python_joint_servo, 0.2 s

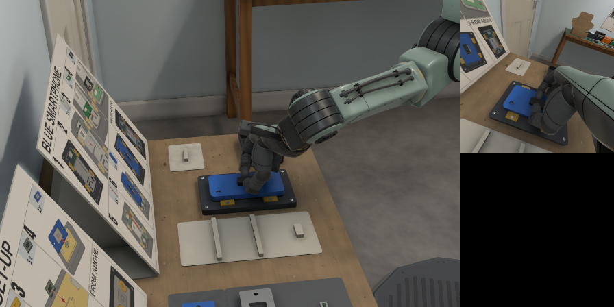R joints -50 16 77 -41 -99 126, 526 283 23, 33 9 -94, 27 -96 0, 4, tips 23 38 128, 27 69 131, 8 54 76, -13 52 68. Torso joints 713. Base. Camera 336 1304 756, 18 -82 -54, -98 -20 -2
arm.servo_j([-0.866, 0.282, 1.351, -0.721, -1.724, 2.198])
arm.gripper.move(0.004)
arm.move_thumb(0.023, 0.038, 0.128)
arm.move_index(0.027, 0.069, 0.131)
arm.move_middle(0.008, 0.054, 0.076)
arm.move_ring(-0.013, 0.052, 0.068)
torso.move(0.713)
base.move(0.000, 0.000, 0.000)

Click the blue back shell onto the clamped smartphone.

arm.servo_j([-0.865, 0.282, 1.351, -0.720, -1.723, 2.195])
arm.gripper.move(0.005)
arm.move_thumb(0.023, 0.037, 0.128)
arm.move_index(0.027, 0.071, 0.131)
arm.move_middle(0.008, 0.053, 0.076)
